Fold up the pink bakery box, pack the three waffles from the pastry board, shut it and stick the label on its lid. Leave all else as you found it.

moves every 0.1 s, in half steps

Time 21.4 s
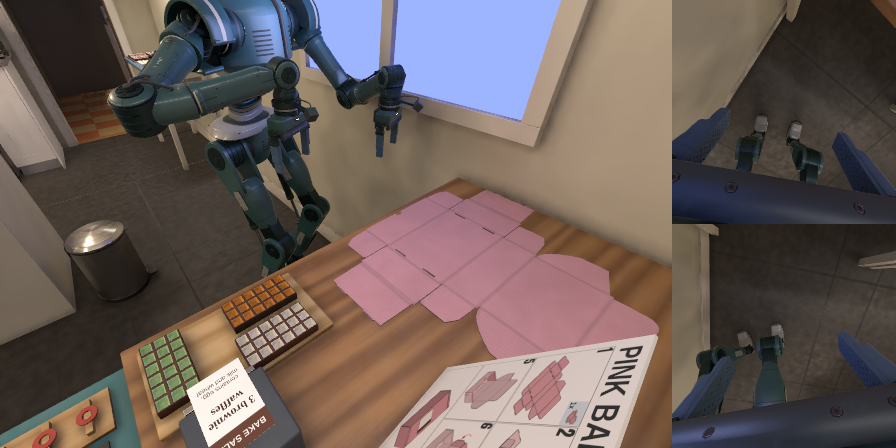C538 R465596440501600500453500412110e399550404 L534611490501600499452500412110e506585554

hold
R500494500 L500494500
R500480500e500482500 L500480500e500482500
R500464500e500464500 L500464500e500464500
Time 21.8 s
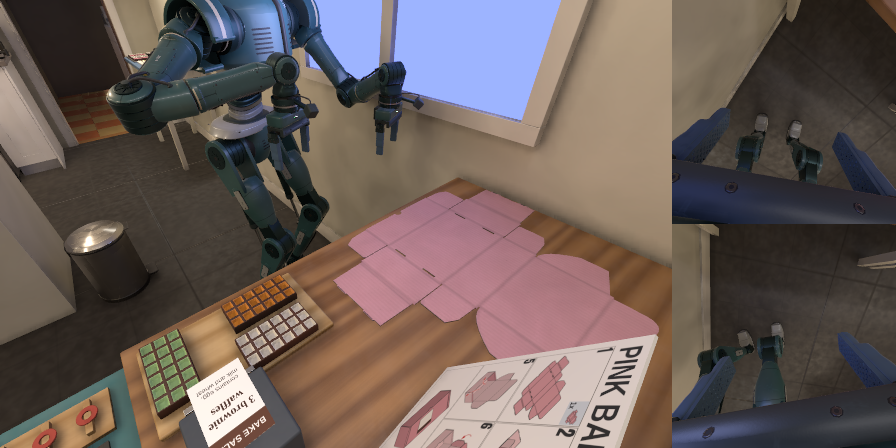C538 R465593440501600500453500412110e399548404 L534608490500600499452500412110e506583554

R500454500e500456500 L500454500e500456500
R500454500e500456500 L500454500e502456498
R500458500e500458500 L500456500e500458500
R500470500e498462502 L500470500e498462502
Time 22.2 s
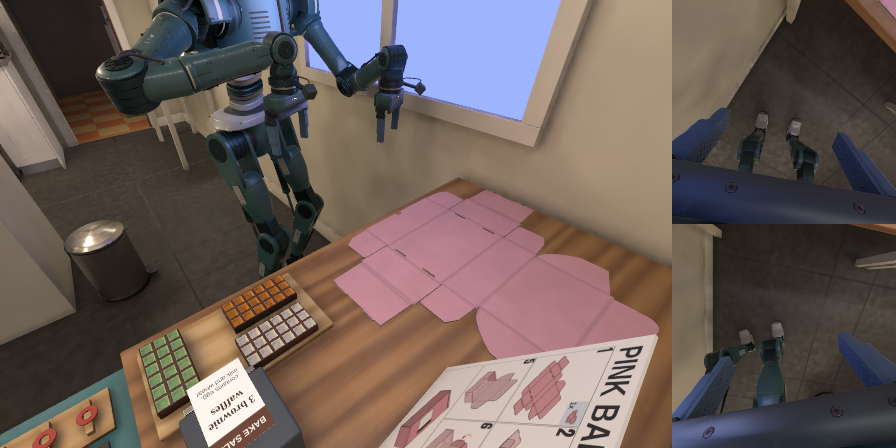C538 R465583440501600500453500412110e399538404 L534598490501600499452500412110e506574554

R500486500e500480502 L500488500
Re500494500
hold
hold
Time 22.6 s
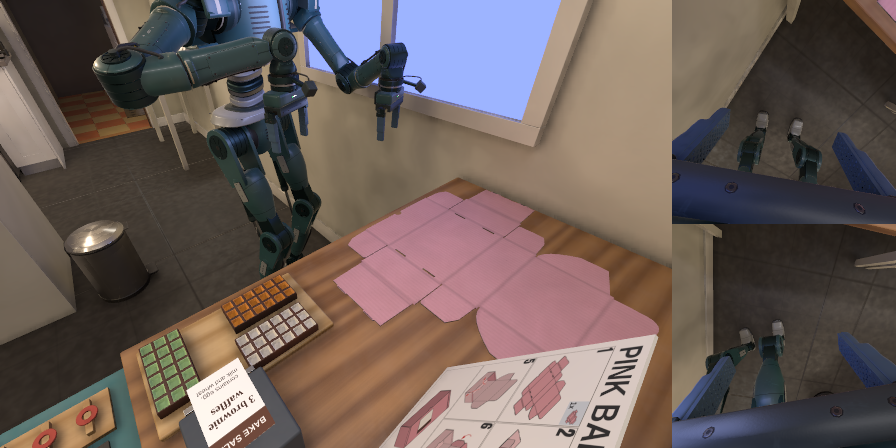C538 R465582440500600500453500412110e399536404 L534598490500600500452500412110e506571554

hold
L500498500
R500500500 B504497497
B512493493
B522488487
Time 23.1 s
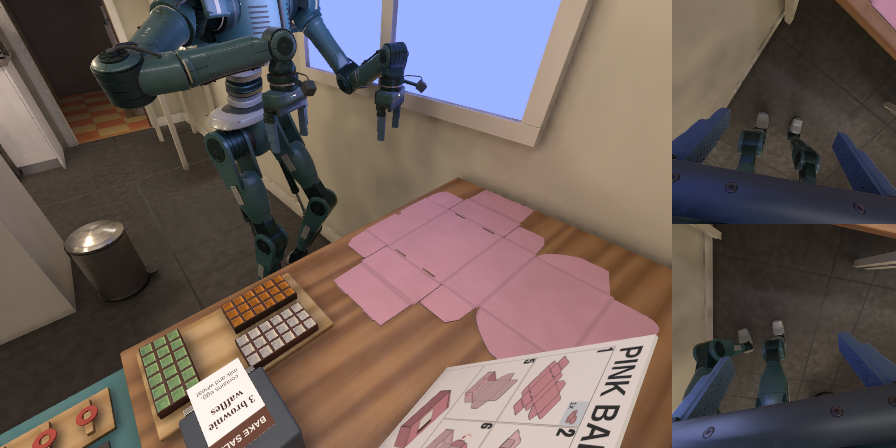C538 R465582438501600500452500412110e399536402 L535597487501600499451500413110e507571551

B530483482
B537478477
B543474474
B548471470
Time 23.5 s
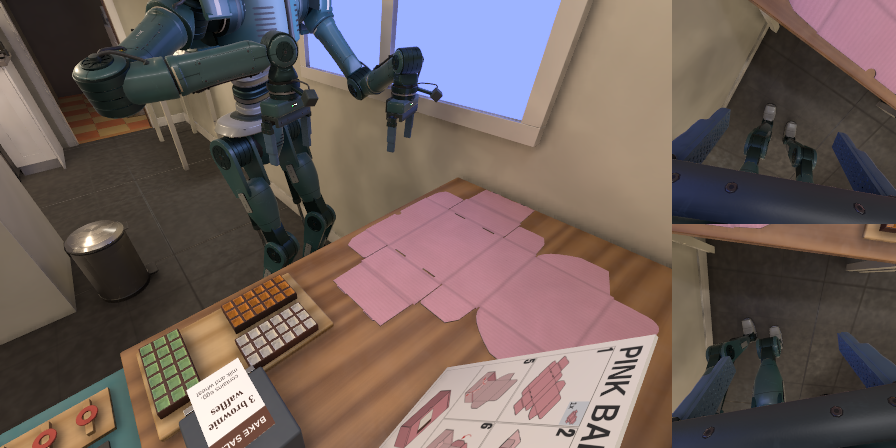C538 R468582419501600500446500416110e400536388 L541597464501600499445500416110e517571530

B552468468
B555466466
B557465465
B557465464
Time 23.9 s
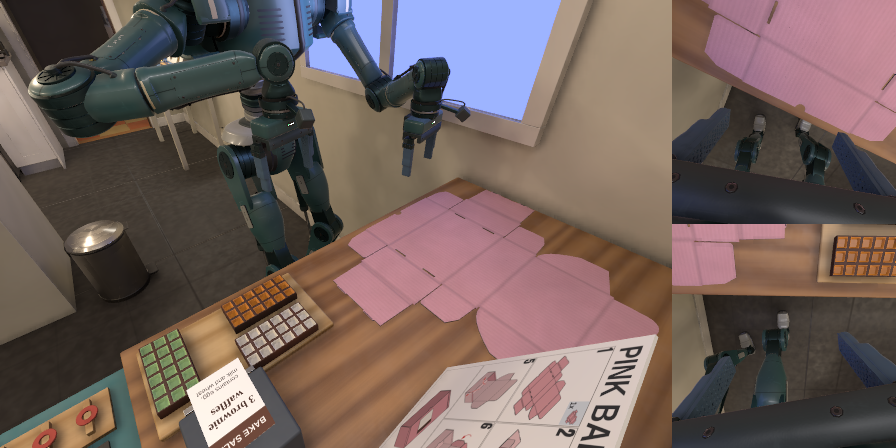C538 R470582390501600500438500422110e398536366 L546598427500600499437500422110e530571495

B556466465
B554468467
B551470469
B546472472
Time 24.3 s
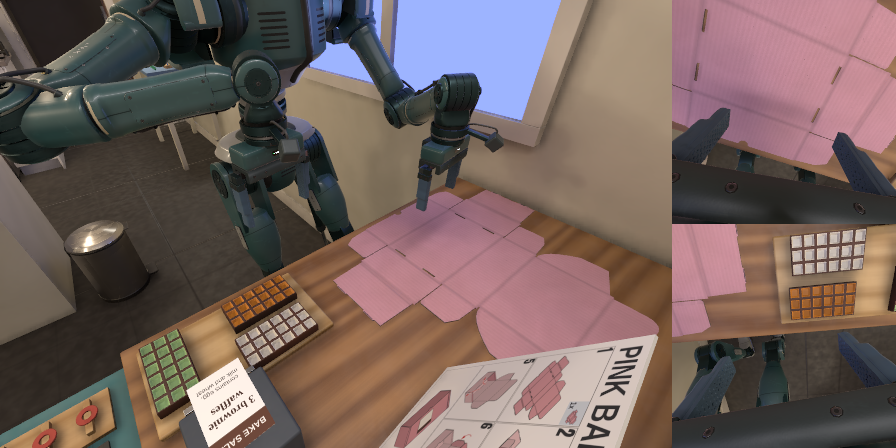C538 R468582361501600500430500429110e395536345 L549598390500600500429500429110e539571460

B539476475
B533480479
B525485484
B517490490
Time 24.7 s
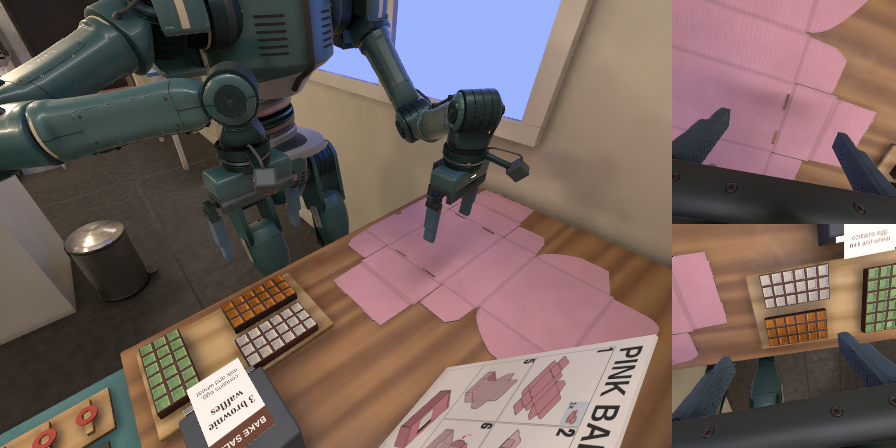C538 R466582343501600500425500433110e391536332 L548598367500600500425500434110e543571437

B509495495
hold
hold
hold
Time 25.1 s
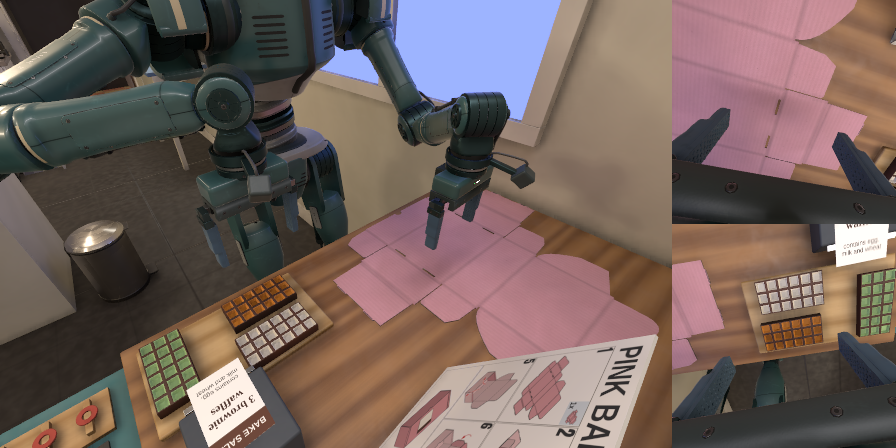C538 R465582341500600500425500434110e391536330 L547598364500600499424500435110e543571434

hold
hold
L502502502
L508506512498502502500e497510514
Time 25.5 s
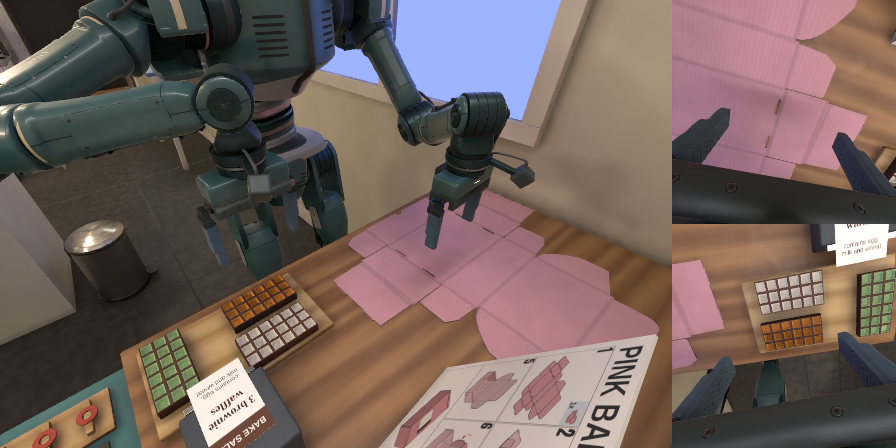C538 R465582341500600500425500434110e391536330 L547598364500600499424500435110e543571434

L521514527493504505500e494524531
L538524544491504506500e488534551
L552532565489504504500e483542568
L565536586490504500500e480544584
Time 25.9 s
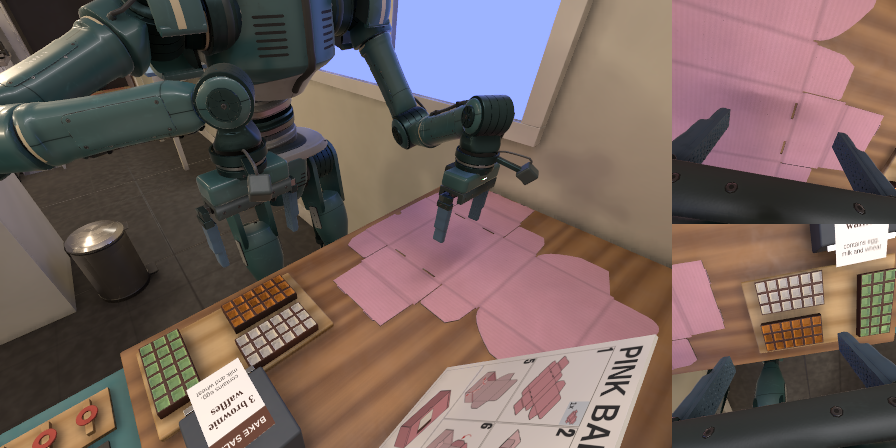C538 R465582341501600500425500434110e391536330 L555602373497600493423493437110e541578445

L571534604491504494500e476540591
L574530612494502489500e474532591
L568522611499502485500e476524583
L554514596503502486500e481516566
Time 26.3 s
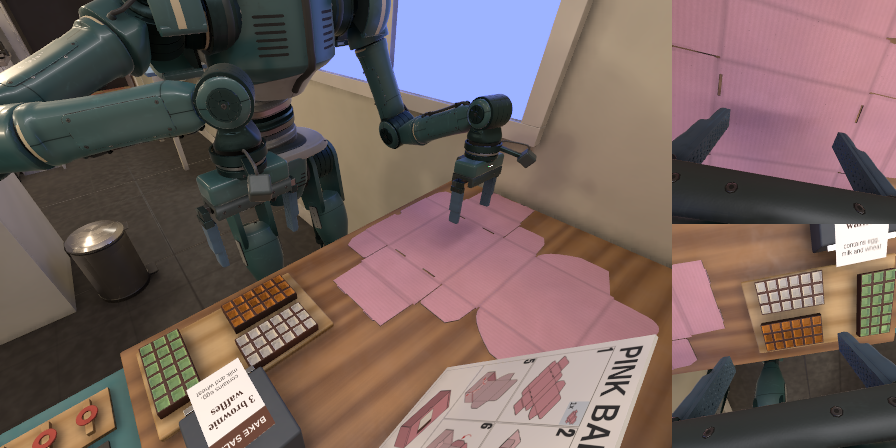C538 R465582341501600500425500434110e391536330 L571609397503599487421495439110e536585464

L538508569502500490500e485510544
L517504536501500494500
hold
L500500500
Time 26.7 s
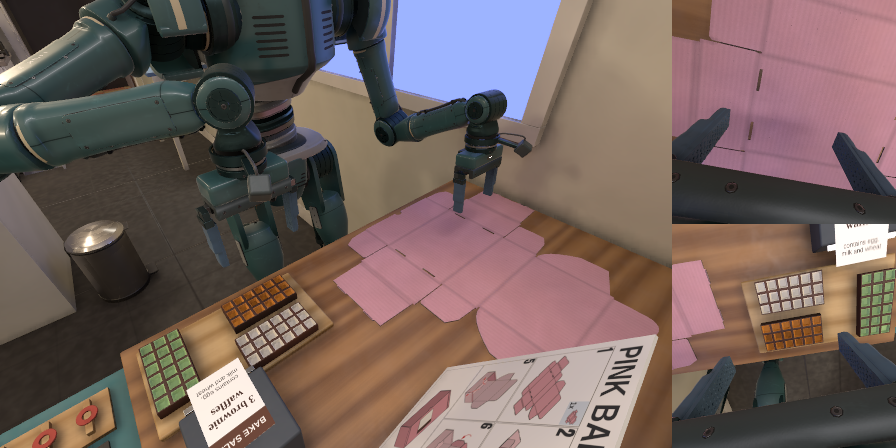C538 R465582341500600500425500434110e391536330 L576610407508599488420499440110e534587471

hold
hold
hold
R503502505502500498500
R512504511505502495500
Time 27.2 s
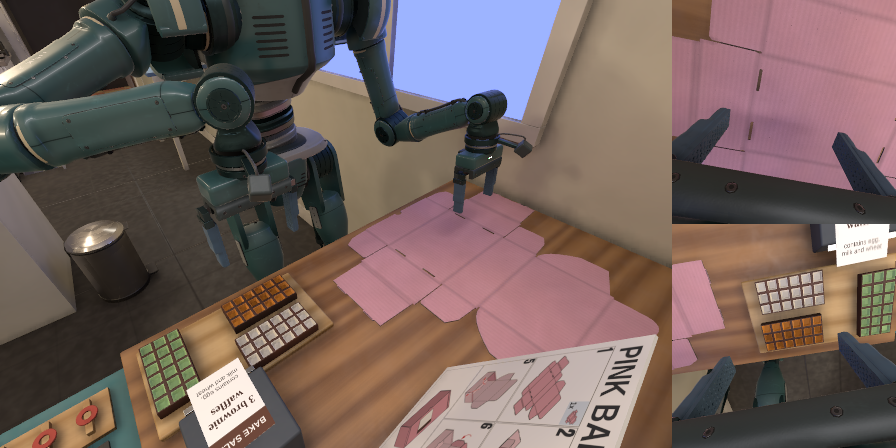C538 R465582341501600500425501434110e391536330 L576610406508599488420500440110e534587470

R521506518509504494500
R531508527514506491500
R540510534517506487500e515508497
R546510544522508484500e513506496
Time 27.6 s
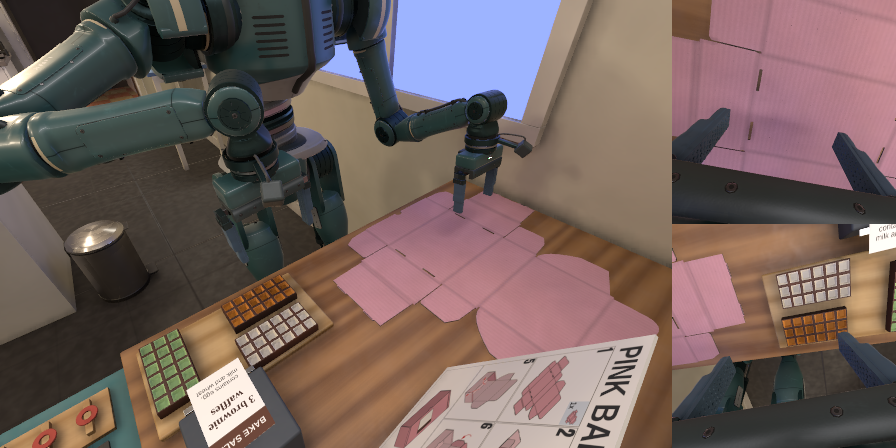C538 R472584347508599510423513438110e393538330 L576610406508599489420500440110e534586470

R555508552528512481500e516516499
R563504561532514480500e522522500
R568498566537518479500e522524502
R574494572543520480500e524526503
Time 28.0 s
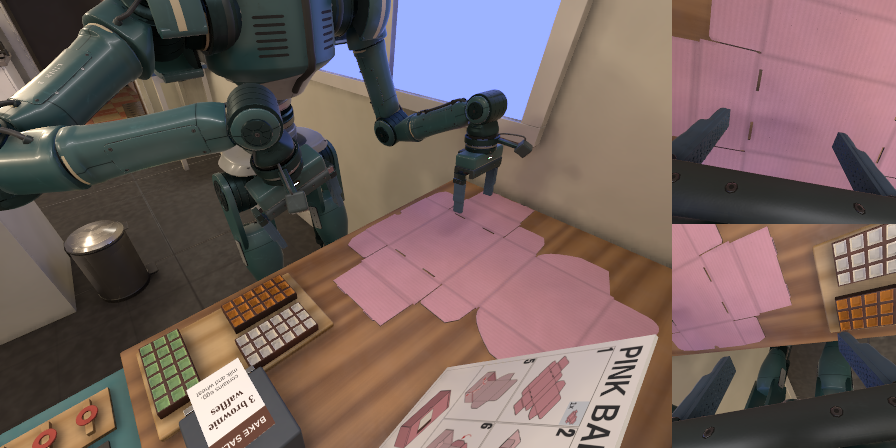C538 R485585360524592531421537452110e398542330 L576610406508599488420500440110e534586470

R579486577547524479500e528526503
R585476578551528479500e530528504
R587468576556530483500e533532507
R590460573562532486500e535534509
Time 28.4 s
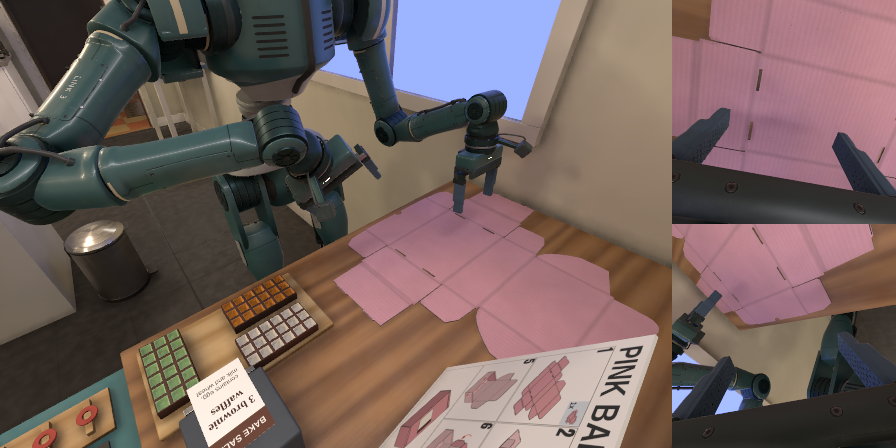C538 R503580377545569556421561488110e405549330 L576610406508599489420500440110e534587470

R591452565566536486500e537534511
R591446555569538489500e538534514
R591444544573540494500e539536518
R592444532576542499500e543536521
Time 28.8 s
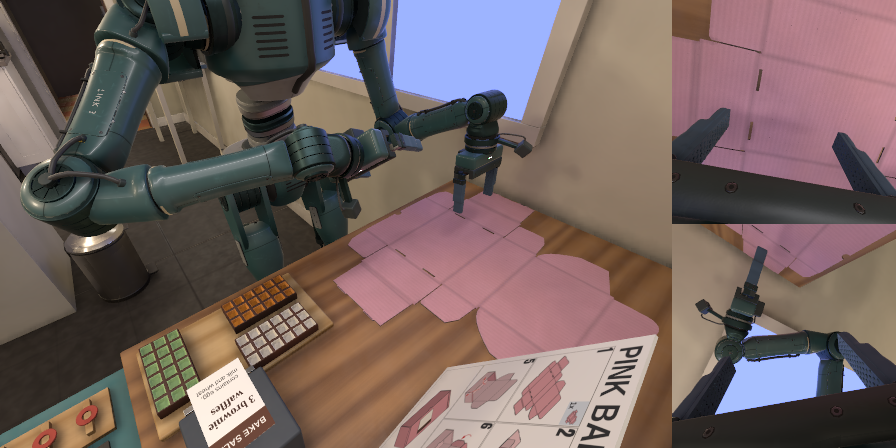C538 R523568389566532568429558541110e414556333 L576610406508599488420500440110e534586470

R591450516579542501500e542538523
R587458501582544506500e544538527
R586470488582546510500e543536531
R579486481581546512500e544534533
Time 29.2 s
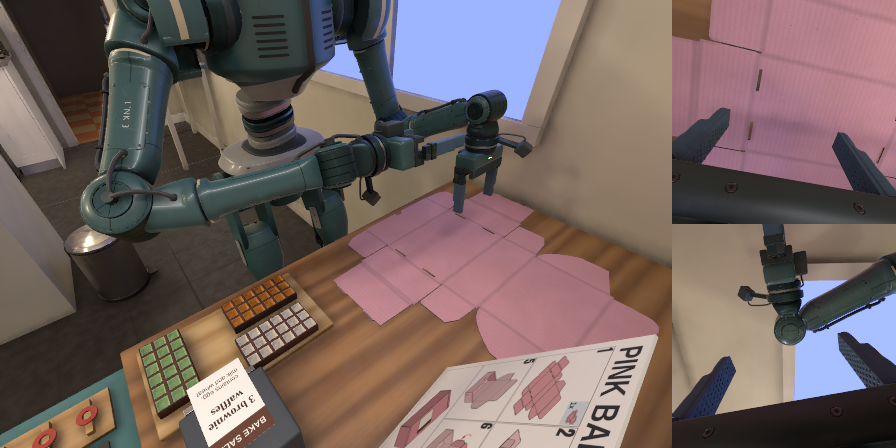C538 R543559391585498552449514585110e424564339 L576610406508599488420500440110e534586470

R572504473582546516500e544534535
R565524468582546520500e544532537
R558534464580548520500e543528539
R548550465581548524500e543524539
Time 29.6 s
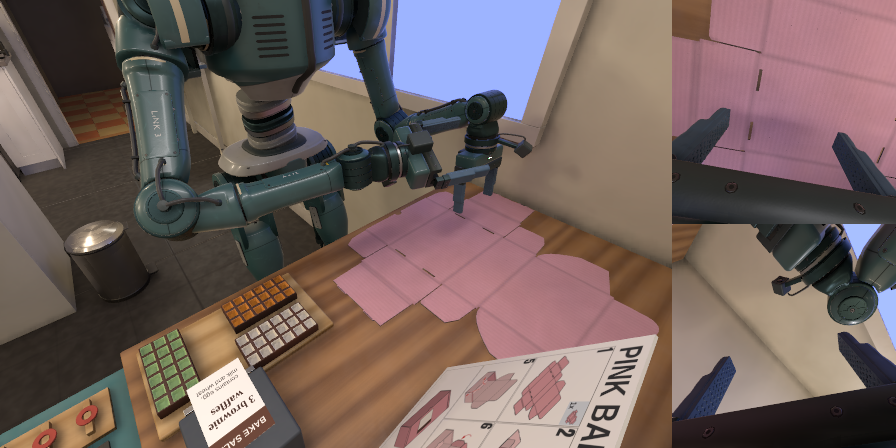C538 R558562384598490515482454587110e434571347 L576610406508599489420500440110e534586470

R535560466582548526500e544518535
R525568468586548529500e542514533
R513574476586546531500e541508528
R498580487585546535500e540504526
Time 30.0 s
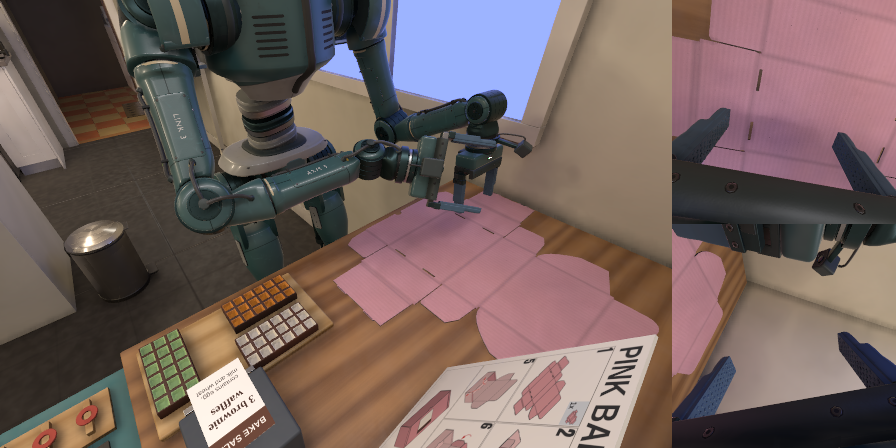C538 R564576377597514481520410539110e443574354 L576610406508599489420500440110e534586470

R485582501580546538500e540502524
R474580517572544541500e539500522
R463576533565542541500e539498522
R455570544557538542500e535496521
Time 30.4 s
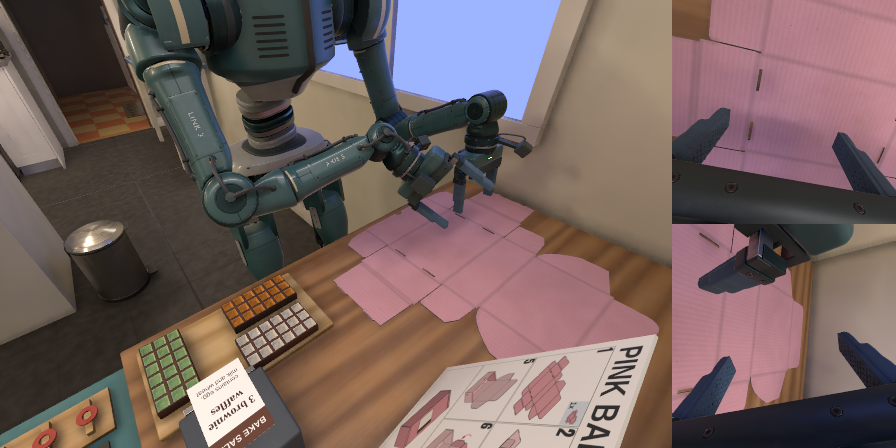C538 R559594381578555471550417476110e451574359 L576610406508599489420500440110e534587470

R447560551548534544500e533496521
R443548554542532545500e531494520
R440538556536528544500e529494520
R439528553529524540500e525496517
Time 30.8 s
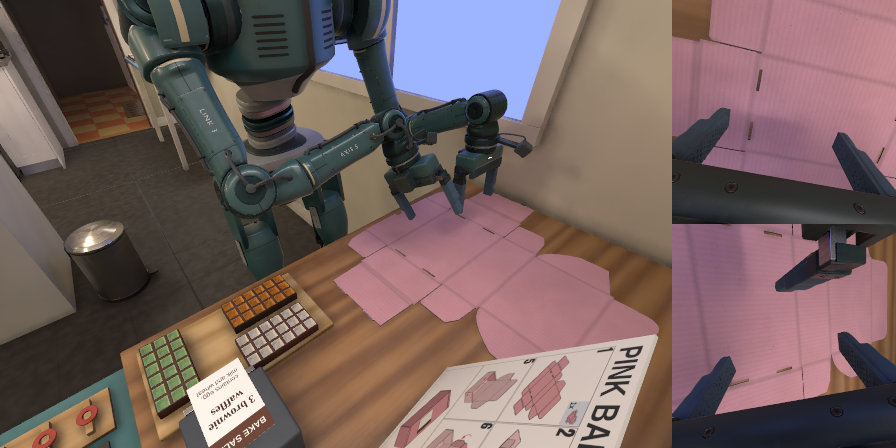C538 R547605393548585480562451439110e458573364 L576610406508599488420500440110e534586470

R439518549523520537500e521496516
R444508544517516536500e519496516
R450504537514514531500e520494514
R457500532511510527500e514496511
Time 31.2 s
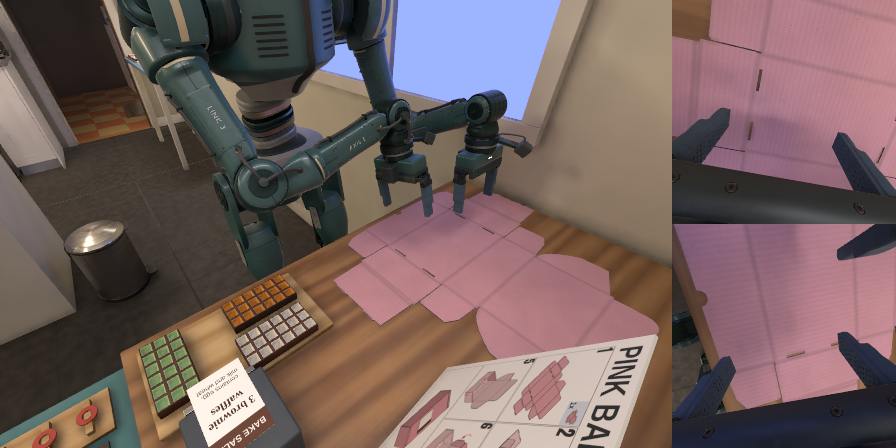C538 R534608402522597489563477425110e462573367 L576610406508599488420500440110e534586470

R464496526508508524500e512496511
R470496519506506520500e511498508
R479496514504504513500e507498505
R488498508502502509500e506498503
